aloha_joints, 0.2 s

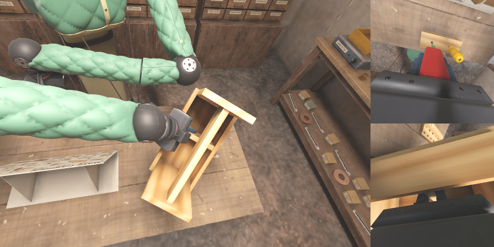R joints 105 30 -123 104 -61 22 -145, 782 45 356, 11 66 -74, -30 73 61, 16. L joints 64 -3 -98 120 -116 98 98, 320 -258 234, 0 0 -100, -43 -90 0, 42. Torso joints 889. Base. Camera 950 -181 868, -35 39 -85, 58 80 13
[1.112, -0.050, -1.709, 2.098, -2.031, 1.709, 1.703, 0.38, 1.836, 0.527, -2.153, 1.811, -1.059, 0.391, -2.525, 0.14, 0.889, 0.000, 0.000, 0.000]

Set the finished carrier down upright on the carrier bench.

[1.112, -0.051, -1.710, 2.098, -2.031, 1.710, 1.704, 0.29, 1.872, 0.564, -2.150, 1.855, -1.320, 0.418, -2.568, 0.00, 0.890, 0.000, 0.000, 0.000]
